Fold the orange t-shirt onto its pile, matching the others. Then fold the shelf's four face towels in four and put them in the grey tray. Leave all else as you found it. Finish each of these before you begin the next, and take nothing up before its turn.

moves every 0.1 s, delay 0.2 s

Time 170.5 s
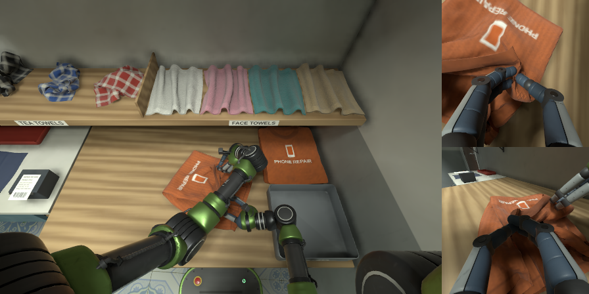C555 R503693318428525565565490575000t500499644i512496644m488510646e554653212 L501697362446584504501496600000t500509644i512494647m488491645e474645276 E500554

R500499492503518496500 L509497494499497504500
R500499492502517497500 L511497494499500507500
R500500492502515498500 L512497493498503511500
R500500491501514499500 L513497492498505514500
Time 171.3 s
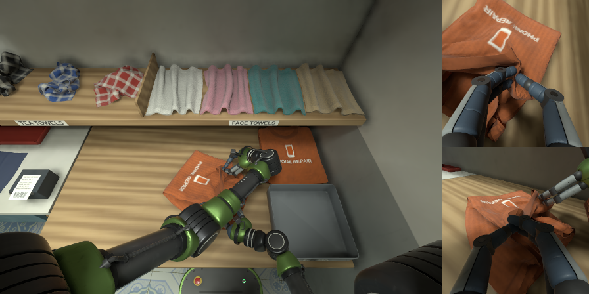C555 R503694314456525586586484548000t500499644i512496644m488509646e569646198 L508696358430571503504500600000t500509644i512494647m488491645e485639280 E500554

R500501494501507500500 L512497492501510516500
R499501495 L511498492502511516500
R499501495 L511498492503511515500i500527483m500523488
R499501496500502500500 L510498492503512515500t500474482i500519487
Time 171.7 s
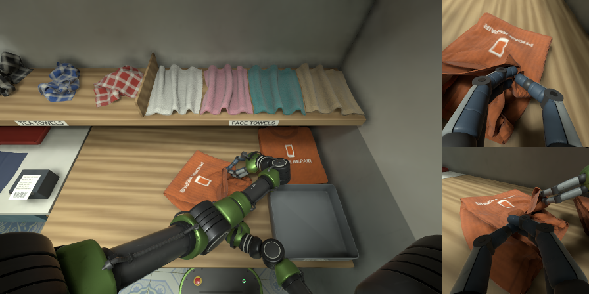C555 R503694313464524590590484541000t500499644i512496644m488509646e575645198 L511695356420559510513501599000t500505643i512502644m488491645e490636281 E500554

R499501496 L510498493504512515500
R500501497 L509499494504512515500
R500501497500501500500 L508499495503510513500
L506499495503509511500
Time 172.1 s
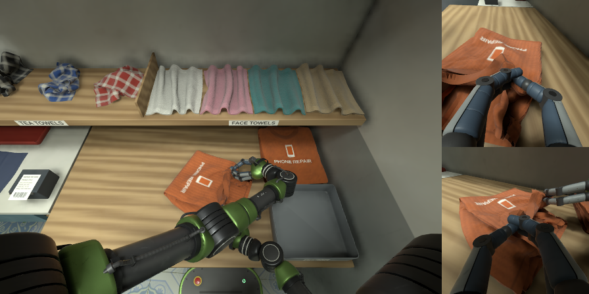C555 R503695312465524591591484539000t500499644i512496644m488509646e578645199 L515694354413542524527501596000t500505643i512503644m488491645e495633278 E500554

R499501498 L505499496502507509500
L503500496502506507500
hold
hold
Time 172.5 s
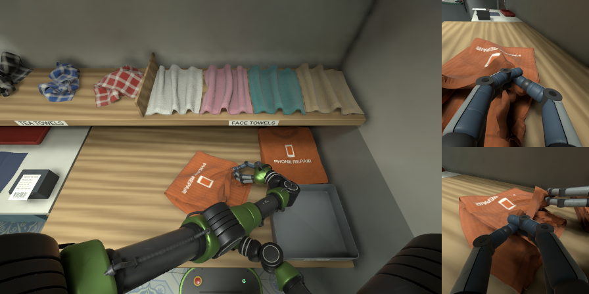C555 R503695312466524591591484538000t500499644i512496644m488509646e578644199 L517694353411531533535502594000t500504643i512503644m488491645e499630278 E500554

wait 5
R498500499
hold
hold
R499499499
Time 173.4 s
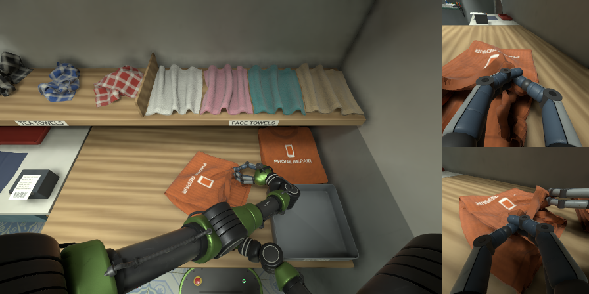C555 R503695311466524591591484538000t500499644i512496644m488509646e579645199 L517694353411530534537502593000t500504643i512503644m488491645e499630278 E500554

hold
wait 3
R500500498t500524482i500485490m500476487 L500499499t500478485i500514490m500520490
R501500498t500504494i500504498m500493495 L501499498t500496496i500496498m500504497
R503500497t500478501i500523502m500514500 L502499498t500519502i500477502m500485501
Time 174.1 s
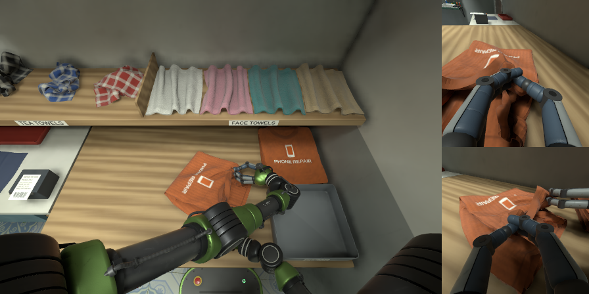C555 R503695311466524591591484538000t500499644i512496644m488509646e579644199 L517694353411530534537502593000t500505643i512503644m488491645e499630278 E500554

R503499497t500471502i500528503m500522501 L503499497500500500500t500527503i500471503m500478502
R503499497t500467503m500525501 L503499497t500530503m500477501
R503499497t500482502i500520502m500514501 L503499497t500516502i500482502m500487501
R503499497t500494500m500505500 L503498498t500505500i500491500m500495500
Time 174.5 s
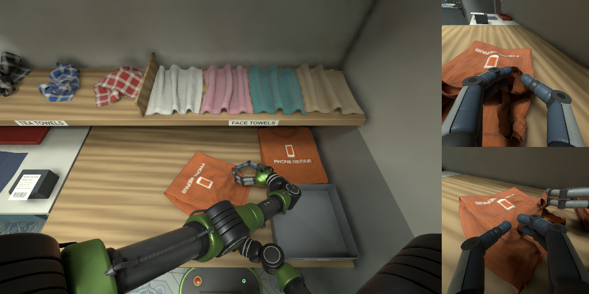C555 R504695311466524591591484538032t500474645i512520646m488527646e578644198 L518694353411529534537502593035t500528645i512478646m488473646e501628278 E500554

R503499497 L502498498t500499500m500500501
R503499496t500501500m500499500 L502498497m500501500
R503499495 L502496497
R503499493 L503495497
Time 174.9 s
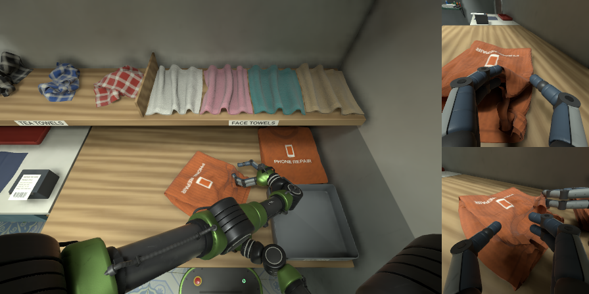C555 R506695310466524591591484538047t500468645i512531647m488532646e578643197 L519693352411529534537502593047t500533645i512469647m488468647e503626279 E500554

R503498492 L502493497
R503498491 L502490498
R502497490 L501489498
R502497488 L501487498
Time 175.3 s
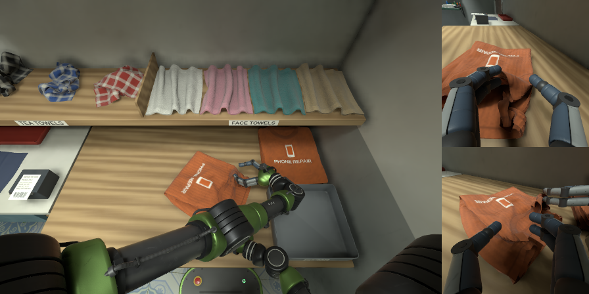C555 R507695308466524591591484538046t500468645i512531647m488531646e578642195 L520692352411530534537502593046t500532645i512469646m488469647e503627278 E500554

R501497486 L501485498
R501497487 L500485498
R501497488 L500486498
R500498491 L499490498
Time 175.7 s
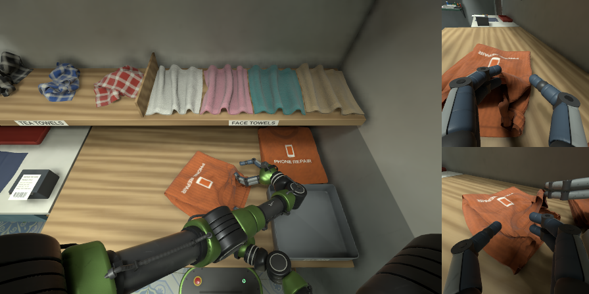C555 R508694304466524591591484538046t500468645i512531647m488531646e582640193 L521687352411530534537502593046t500532645i512469646m488469647e498632275 E500554

R500499495500501499500
R499499498
hold
R499499499500500500500
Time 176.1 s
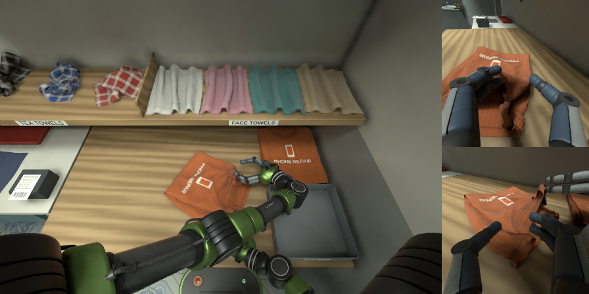C555 R508693302467524591591483538046t500468645i512531647m488531646e585639194 L521685351411530534537502593046t500532645i512469646m488469647e496634274 E500554

hold
hold
hold
hold
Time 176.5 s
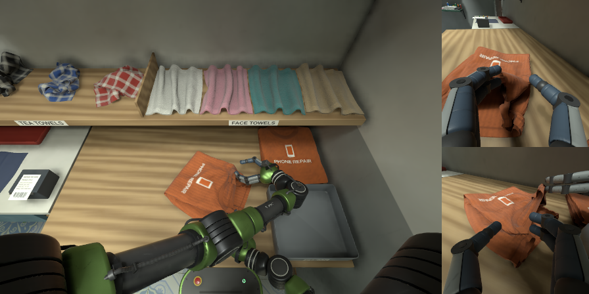C555 R508693302466524591591484538046t500468645i512531647m488531646e585639194 L521685351411530534537502593046t500532645i512469646m488469647e496634274 E500554

hold
R500500498 L501499499499500499500
R501499497499500499500 L504499498499500498500
R503498495499500498500 L507498496498500496500
R505497494498500497500 L510498494498500494500
R507497492498500496500 L513498492497500492500
R509497491497500495500 L516498491496500491500
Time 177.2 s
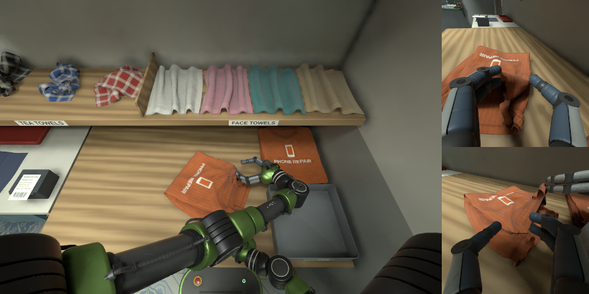C555 R509693302467526591591483538046t500468645i512531647m488531646e585638192 L522685351412532534537503593046t500532645i512469646m488469647e497634274 E500554

R510496490497500495500 L518498490495500490500
R510496489497500495500 L518498490495500490500
R510496489497500495500 L518498490495500489500
R510496489497500495500 L518499490495500490500
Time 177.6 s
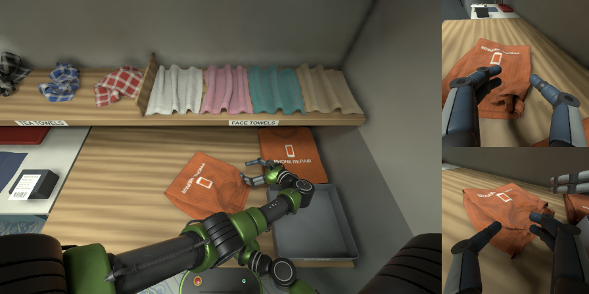C555 R512692299468530590590480539046t500468645i512531647m488531646e585635188 L528685348415542532537503593046t500532645i512469646m488469647e497634272 E500554

R509496490497500495500 L516499491496500490500
R507496492497500496500 L514498492496500492500
R505497493498500496500 L511499494497500493500
R504498495 L508499495497500495500
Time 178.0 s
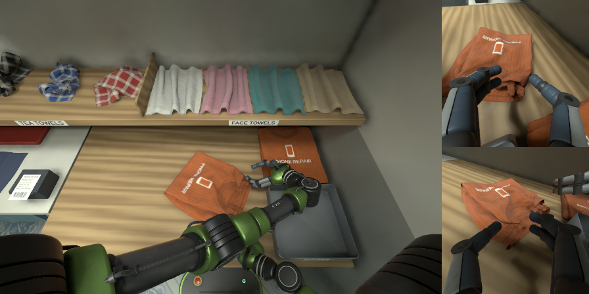C555 R515691296470535589589476540046t500468645i512531647m488531646e584632183 L534685345420553530537504593046t500532645i512469646m488469647e498634272 E500554

L505499497
hold
hold
hold
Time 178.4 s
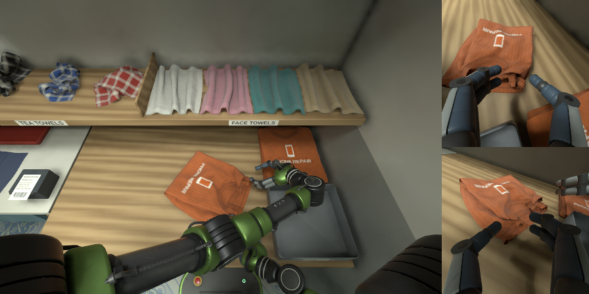C555 R517691295471537588588474540046t500468645i512531647m488531646e583631182 L537685344423558528538505593046t500532645i512469646m488469647e498634272 E500554

R499499499
R499496499e501496500 L499495499e500496500
R499489499e501489500 L499489499e500490500
R499480499e501481500 L499480499e500481500
R499472499e501474499 L499472499e500476500
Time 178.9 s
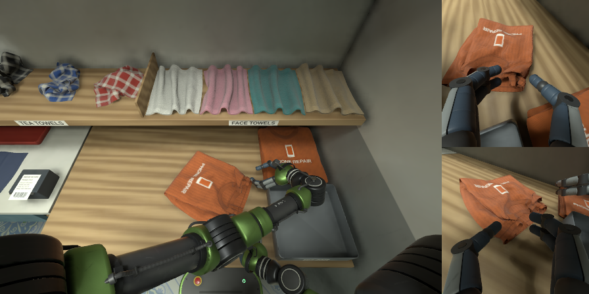C555 R517690294471537588588474540046t500468645i512531647m488531646e583630182 L537684344423558528538505593046t500532645i512469646m488469647e498633271 E500554

R499467499e501471498 L499466499e499473500
R499468499e501471499 L499467499e500472500
R499469499e500471499 L499468499e500472500
R499470499e500472500 L498470500e500472500
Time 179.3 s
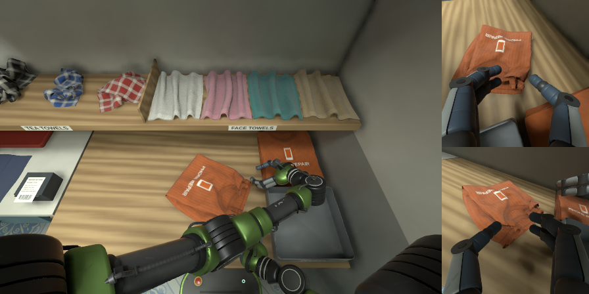C554 R518687298470537588588474541046t500468645i512531647m488531646e586629186 L537681347423558527536505593046t500532645i512469646m488469647e499633274 E500554

R499471499e500472500 L499471500e500472500
R499472499e500473500 L499473500e501472500
R498474500e499474500 L499474499e501472500
R498473500e499473500 L499473499e501472500
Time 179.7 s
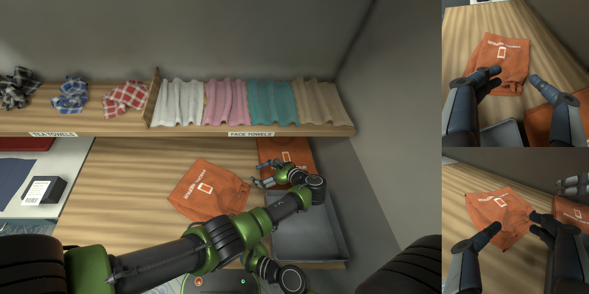C555 R519688297470537588588474540046t500468645i512531647m488531646e587629184 L538682347423558528537505593046t500532645i512469646m488469647e500633274 E500554

R498473500e499473500 L499472499e501471500
R499474499e499472500 L499474499e501471500
R499480499e499475501 L499479499e502471501
R499487499 Le502480501
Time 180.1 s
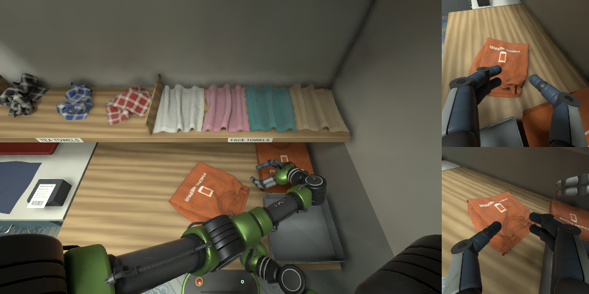C555 R514686297470537588588474541046t500468645i512531647m488531646e582627184 L533680347423558527537505593046t500532645i512469646m488469647e495631274 E500554

hold
hold
hold
hold
